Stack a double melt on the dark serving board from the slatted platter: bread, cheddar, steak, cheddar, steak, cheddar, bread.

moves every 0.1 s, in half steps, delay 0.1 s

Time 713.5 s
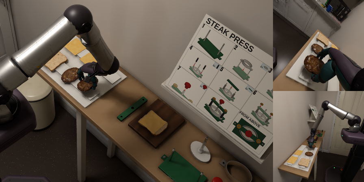C552 R481859531499600500427499568064t515507624i524585625m506586625r490541562l479540556e474729490

R568486460500540500500
R577494456500544500500
R580498455500546500500
R580498455500546500500
R578498454501546498500e531502453
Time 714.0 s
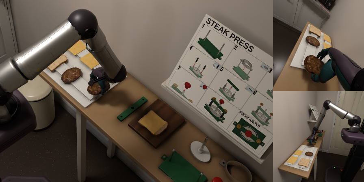C552 R497857522499600500454499589063t515508624i524585625m506586625r490541562l479540556e480726479

R578498454501544498500
R578500454501544498500
R578500454500544500500
R578500454500546500500
R578500454500546500500
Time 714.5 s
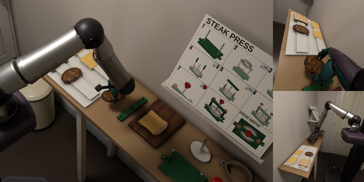C552 R512857513500600501483499598063t515508624i524585625m506586625r490541562l479540556e484727472

R577500456500546500500
R579498457501544498500e516508468
R577498456501544498500e516508468
R578498454501546498500e514510471
R577498456500546500500e513512477
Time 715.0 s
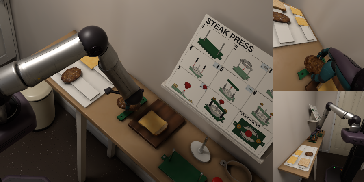C552 R531857502500600501520499598063t515508624i524585625m506586625r490541562l479540556e488729464

R579500457500546500500
R579500457498544499500
R577502456498544499500
R574506457499544497500
R563514464501542498500
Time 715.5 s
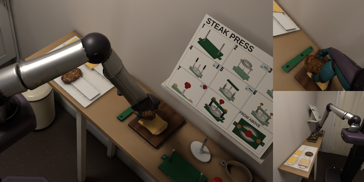C552 R547857494500600501549500587063t515508624i524585625m506586625r490541562l479540556e490731461

R547524473501534498500
R525520484500522500500
hold
hold
hold
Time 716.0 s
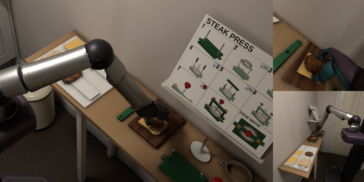C552 R557861488500600501568499574063t515508624i524585625m506586625r490541562l479540556e492736460

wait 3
R497498501
hold
hold
R497506501
R497514501
R497520501
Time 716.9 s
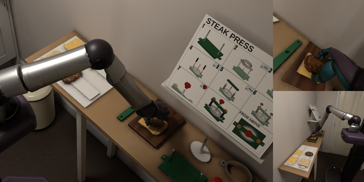C552 R557862488500600501568499574063t515508624i524585625m506586625r490541562l479540556e493736460

R498518499
R498512499t500500501i500501501m500502500r500500501
R498506499t500492501i500509501m500509500r500500502l500500502
Rt500487500i500512500m500513500
Rt500488499i499512499r499500502
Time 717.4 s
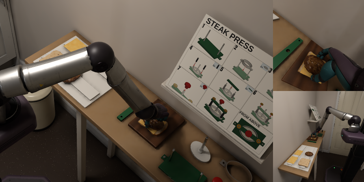C552 R557865489500600501567499574074t515503625i524591626m506592626r490541563l479540557e494739460

Rt500493499r499500502l500500501
Rt500497500i500503500r500500502
Rm500501500l500499501
Rr500499501
hold
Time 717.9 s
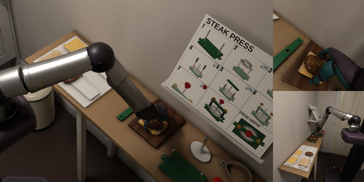C552 R557865489500600501568499574092t515493624i524600626m506600626r490540566l478539559e494739460

hold
R493476505t500495499i500506499m500506500
R485456515
R464446540e478446511
R441458565e475448520
R424476588e471458536
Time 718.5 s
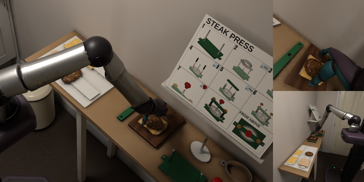C552 R554859492500600501568499574096t515489623i524606624m506606626r490540566l478539559e491734461

R415490595e467472559
R411500597
R411502597
R412504595
R414504596
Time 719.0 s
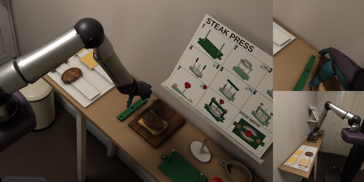C552 R534857516500600501568499574096t515488623i524606624m506606626r490540566l478539559e481727478

R413504598
R413502598
R411504597
R414504596
R414504596
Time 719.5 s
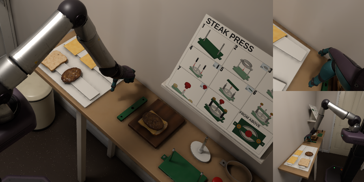C552 R518858535500600501568499574096t515488623i524606624m506606626r490540566l478539559e469727495

R416502597
R414502596
R414502596
R414502596
R414504596
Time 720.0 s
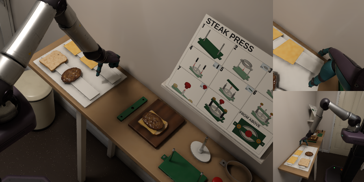C552 R499859557500600501568499574096t515488623i524606624m506606626r490540566l478539559e450730510

R418506594
R421512589
R437522568
R456528546
R478524522
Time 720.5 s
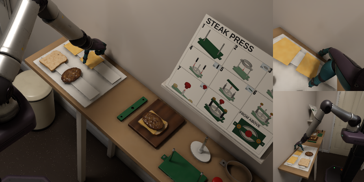C552 R483862577500600500568500574096t515488623i524606624m506606626r490540566l478539559e432736520

hold
hold
hold
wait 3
R503498495
hold
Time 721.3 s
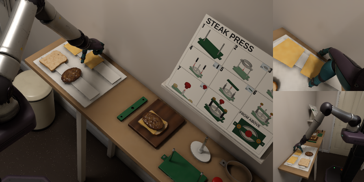C552 R481865579500600501568499574096t515488623i524606624m506606626r490540566l478539559e428740522

hold
hold
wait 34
R502514497
R502528497500502500500
R502538497
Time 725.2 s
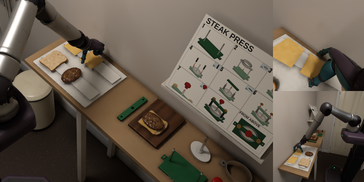C552 R482867578500600500568499574096t515488623i524606624m506606626r490540566l478539559e429742522

R501532498
R499522497
hold
hold
Rt500510501i500492501m500494499
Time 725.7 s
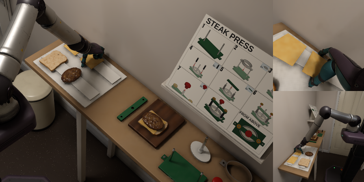C552 R482872578500600500568499573096t515488623i524606624m506606626r490540566l478539559e428747523

Rt500516501i500484501m500488499
Rm500488500
Rt500506500i500495500m500494500
Rt500502500i500498500m500494500
Rt500507500i500497500m500497500r500500499l501500500
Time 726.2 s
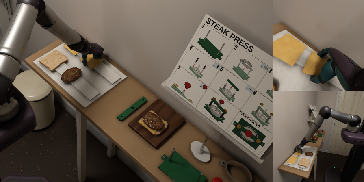C552 R482872578500600501568499573076t515502624i524592625m506594625r490540566l478539559e428747523

Rr500500498l501500498
R501494498i500497500r500500497
R501488498i500497500m500499500
R501482498
R500476496m500498500
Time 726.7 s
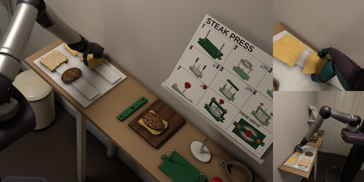C552 R482871579500600501568499573067t515508624i524588625m506592625r490540563l479539557e428746523

R500468496
R500462496i500498500r500500501
R499458497
R499460497t500502500m500499500l500500501
R501470498
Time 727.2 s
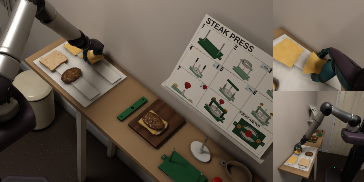C552 R482864578500600501568499573065t515509624i524586625m506590625r490540564l479539557e429740522

R501484498
Rm500499500
Ri500499500
R499498497r500500501
Rm500499500
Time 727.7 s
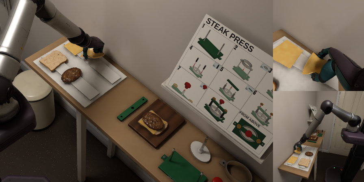C552 R482861579500600501568499573063t515510624i524586625m506590625r490540564l478539558e429737521

hold
R503496495
R513486480
R530478462m500499500
R552476435t500494500i500505500m500501500r500500501l500500501
R571482414e570468468
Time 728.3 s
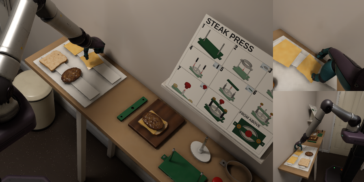C552 R485859575501600501568499573062t515510624i524585625m506589625r490540565l478539558e433733518

R567490416i500504500
R541496447
hold
hold
hold
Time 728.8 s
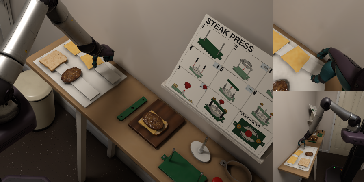C552 R495858563500600501568499573070t515505624i524590625m506590625r490540566l478539559e441730514

R502498497
hold
hold
hold
R485506515t500491500i500508500m500508500
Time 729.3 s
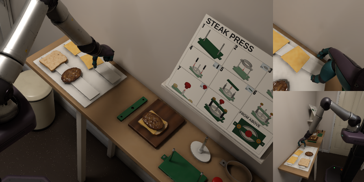C552 R495858563500600500568499573070t515505624i524590625m506590625r490540566l478539559e441730514

R471514532t500483499i500516499m500517500
R451526555m500515500
R441530568
R442530564
R453524552
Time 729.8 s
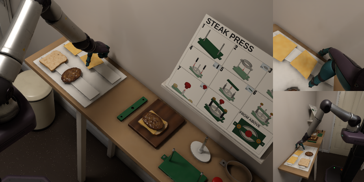C552 R487862573500600500568500573096t515488623i524606624m506606625r490540566l478539559e435735518

R472512530
hold
hold
hold
R499500497t500501500i500497501m500499500
R499502497500512500500t500504501i500496501m500498500r500500499l501500499
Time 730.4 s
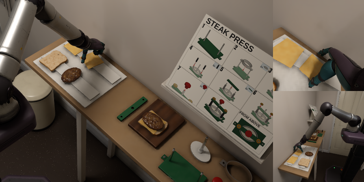C552 R482865579500600500568499573096t515488623i524606624m506606625r490540566l478539559e428740522

R500502496500524500500t500503501i500498501m500499500r500500501l501500500
R497502496500532500500t500501500m500499500
R497502496501534498500m500499500r500500501l500500501
R499506497501524498500
R499508497
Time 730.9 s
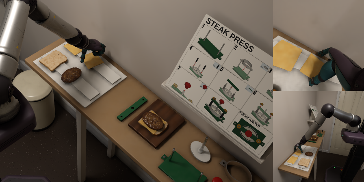C552 R482866578500600500580499559096t515490623i524604625m506604625r490540566l479539559e417746524

R502512497
R501512498
R501512498
R499512497
R499512497
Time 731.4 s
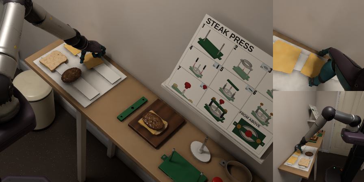C552 R482868578501600501582499557096t515490623i524603625m506604625r490540566l479539560e416748525

R499512497
R499512497
R499512497
R499510497
R501508498
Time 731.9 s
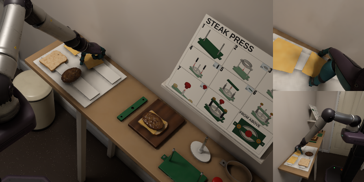C552 R482871578501600501582499557096t515490623i524603625m506604625r490540566l479539560e416751525

R501508498
R501506498
R499498497
hold
Rt500497500
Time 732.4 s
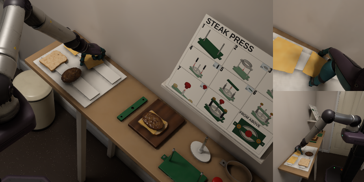C552 R482872578502600501582498557096t515490623i524603625m506603625r490540566l479539560e416753525

Rt500500501
hold
Rm500501501
hold
R500498496
R500496496501500503500
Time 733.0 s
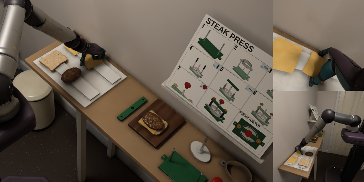C552 R482872578501600501582499557096t515490624i524603625m506604626r490540566l479539560e416752525

hold
Rm500500499
Rm500499499
hold
Rt500512501i500490500m500491500
Rt500514500i500489500m500488500
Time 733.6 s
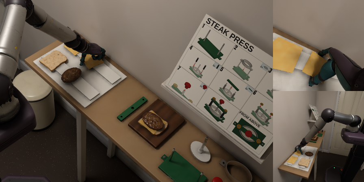C552 R482872578500600501582499557096t515490624i524603625m506604625r490540566l479539560e417751525

Rt500512500i500489499m500488500
Rt500499500i500501500m500499500
Rt500504500i500497500m500496500r500500498l500500499
Rt500505500i500496500m500496500r500500497l500500498
Rt500507500l501500497
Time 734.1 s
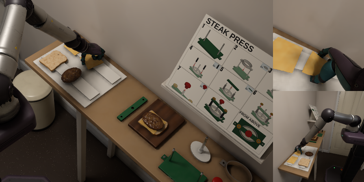C552 R482872578500600501582499557078t515501625i524594626m506594625r490540566l478539559e417751525

R500494496m500497500r500500497
R500488496t500503500i500498500m500497500r500501498
R499480497t500503500l500501499
R499472497m500497500r500501499
R499464497i500498500
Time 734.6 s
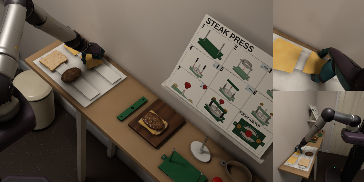C552 R482870578500600501582499557066t515507624i524588625m506588625r490541562l479540556e417749525

R501458498m500498500
R501458498r500500501l500500501
R502464497
R500476496m500499500r500500502l500499501
hold
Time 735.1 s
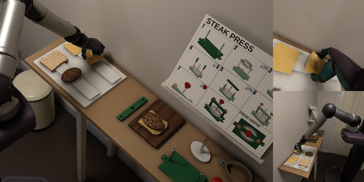C552 R482863578500600501582499557064t515508624i524587625m506586625r490541563l478540557e417743524

Rl501499501
Ri500499500
hold
R503494495m500499500r500500501l500500501
R510486487
R522480473500498500500
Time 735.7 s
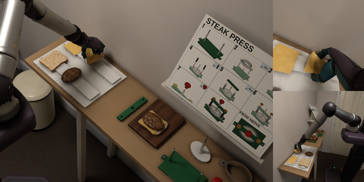C552 R482861578500600501582499557063t515508624i524586625m506586625r490541564l479539558e417741523

R537480454500496500500
R555484434
R572488416500494500500
R581492403500494500500
R588494396500492500500
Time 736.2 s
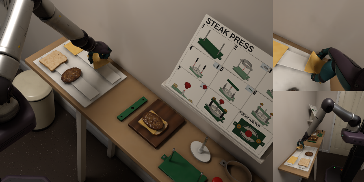C552 R494858563500600500580499560063t515508624i524586625m506586625r490541565l479539558e432733518

R589494394500492500500
R590494392500492500500
R591494390500492500500
R591494390502492501500e617482421
R591494390502492501500e613486412
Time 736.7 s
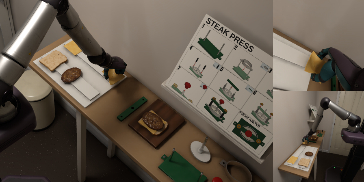C552 R514857540501600500576499564063t515508624i524586625m506586625r490541565l479539558e457727504

R590494392e610490401
R591494390500494500500e608492388
R593492391500492500500e603496377
R591494390500492500500e596502366
R590494392500492500500e590508351
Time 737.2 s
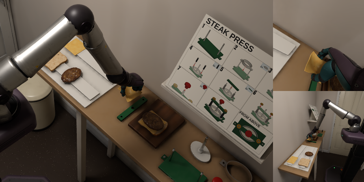C552 R531856519500600500573499568063t515508624i524586625m506586625r490541565l479539558e475725486

R586496395500494500500e582516337
R586494399500494500500e566522344
R580494405500494500500e544524392
R570498415500494500500e524524445
R555508430500494500500e514524483
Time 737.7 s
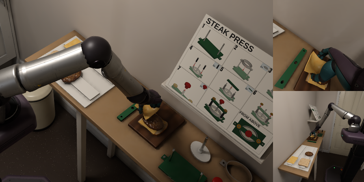C552 R551855495500600501570499572063t515508624i524586625m506586625r490541565l479539558e491729453

R537518450
R522522469500496500500
R511514485
hold
R499498497501500498500
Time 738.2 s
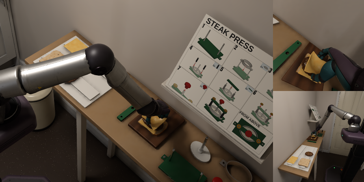C552 R557859488500600500568500574063t515508624i524586625m506586625r490541565l479539558e493734452

hold
hold
hold
R497508501
R497516501
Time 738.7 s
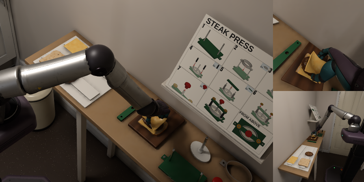C552 R557859488500600501568499574063t515508624i524586625m506586625r490541565l479539558e494734452

R497520501
R497518501
R497512501t500496500i500504501m500505500
Rt500486500i500513501m500514501r500499501l500500501
Rt500481499i500515500m500519500
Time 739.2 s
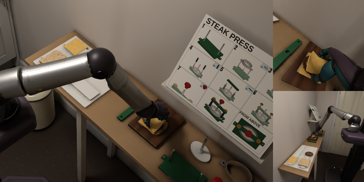C552 R557862488500600501568499574068t515506625i524589626m506588625r490541565l479539559e495737451

R498500499t500484498m500515499
Ri500508498m500508499
hold
hold
hold
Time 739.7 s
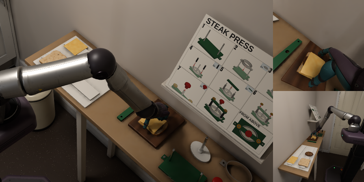C552 R557863488500600501568499574096t515487623i524606624m507606625r490540566l478539559e495737451

hold
hold
hold
hold
hold
hold
R497498501
R495498502
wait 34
R491476504t500506502i500494501m500495500
R481456510500498500500
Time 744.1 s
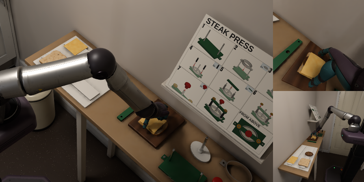C552 R557863489500600501568499574096t515487623i524606624m507606625r490540566l478539559e495737451

R456446526500484500500m500495500
R429458541500470500500t500506501i500498501m500500501r500501499l500500499
R411476553500458500500t500501500i500500501m500499500r500501500l501500500e483466509
R403492558500456500500i500501500e488478509
R402500557500454500500r500500501l500500501e490486513
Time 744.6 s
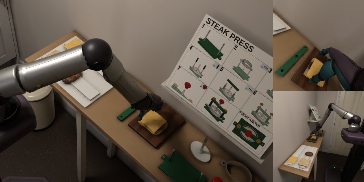C552 R545854496501600501554499584091t515495625i524600626m506601626r490541565l479539559e491727453

R399504558500456500500e491490520
R399502558502454501500e491492525
R399504558500456500500e490494531
R401504559499454502500i500499500e489496535
R401504559499456502500e488498539
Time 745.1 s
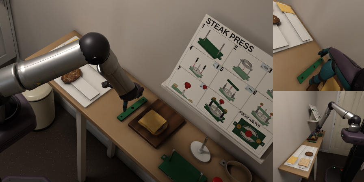C552 R523855509501600501522499597092t515494625i524601625m506600625r490540566l478539560e489725458

R401502559502454501500
R399504558502456501500
R399504558502454501500
R401504559500456500500
R401504559500456500500
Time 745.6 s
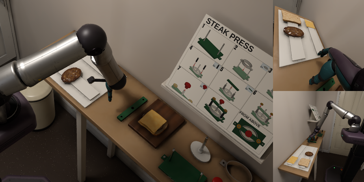C552 R502856523500600501488499599091t515494625i524600625m506600625r490540566l478539560e485725468

R401504559500456500500e474506559
R402504557500454500500e473510561
R402502557499454502500e468508562
R402502557500454500500
R402504557500456500500
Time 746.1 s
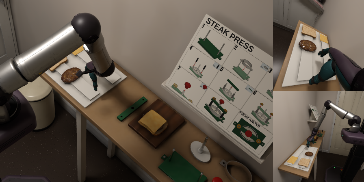C552 R483857535500600501458499591091t515494625i524600625m506600625r490540566l478539560e480726479

R402506557502456501500
R407512556502458501500
R423522544500462500500
R445530529500470500500
R472524514500480500500
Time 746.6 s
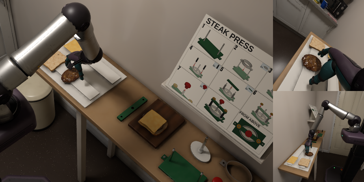C552 R461860549499600500430499571091t515494625i524600625m506600625r490540566l478539560e470731496

hold
hold
hold
hold
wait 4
R502514497500498500500e509518500
